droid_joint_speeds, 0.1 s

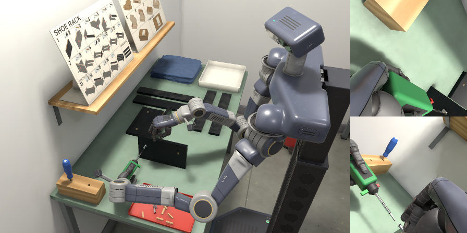R joints -28 22 -6 99 -7 -62 10, 529 68 168, 34 17 -92, 84 38 38, 0, tips 21 44 80, 17 48 124, 6 44 75, -10 40 66, -22 39 60. L joints 47 52 -55 48 91 -80 60, 586 225 107, -1 -99 -11, -42 -9 90, 35, tips 16 -23 124, 21 -73 125, 5 -74 125, -13 -67 122, -28 -69 109. Torso joints 609. Base. Camera 130 1003 1093, 24 -75 -62, -95 -31 0

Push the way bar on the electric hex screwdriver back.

[-0.35, 0.37, -0.13, -0.65, -0.38, 0.07, 0.52, 1.00, 0.000, 0.000, 0.000, 0.000, 0.000, 0.000, 0.000, 0.000, 0.000, 0.000, 0.000, 0.000, 0.000, 0.000, 0.000, 0.00, 0.00, 0.00, 0.01, 0.00, 0.00, 0.01, 0.79, 0.000, 0.000, 0.000, 0.000, 0.000, 0.000, 0.000, 0.000, 0.000, 0.000, 0.000, 0.000, 0.000, 0.000, 0.000, 0.000, 0.000, 0.000, 0.00]
